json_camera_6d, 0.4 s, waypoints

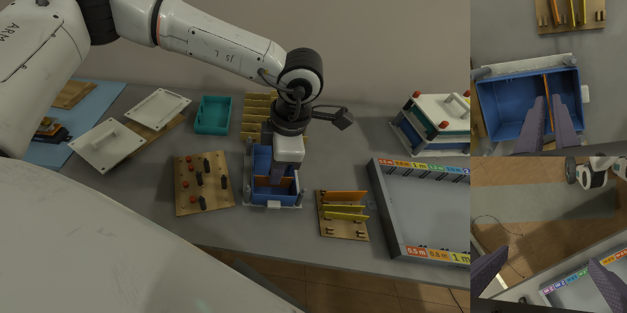R 497 212 185, 0 62 78, -69 -56 45, 128. L 93 46 516, 0 62 79, -6 78 -62, 14. Base. Head 29 52. Camera 495, 0 -62 -78
{"right": {"position": [0.497, 0.212, 0.185], "rotation": [-0.721, 0.543, -0.430, -0.693, -0.563, 0.450], "gripper": 0.128}, "left": {"position": [0.093, 0.046, 0.516], "rotation": [0.998, 0.050, -0.039, -0.063, 0.784, -0.618], "gripper": 0.014}, "base": [0.000, 0.000, 0.000], "head": [0.499, 0.901]}

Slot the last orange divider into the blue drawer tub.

{"right": {"position": [0.497, 0.212, 0.185], "rotation": [-0.721, 0.543, -0.430, -0.693, -0.563, 0.450], "gripper": 0.128}, "left": {"position": [0.156, 0.031, 0.473], "rotation": [1.000, 0.021, -0.018, -0.028, 0.784, -0.620], "gripper": 0.014}, "base": [0.000, 0.000, 0.000], "head": [0.500, 0.901]}
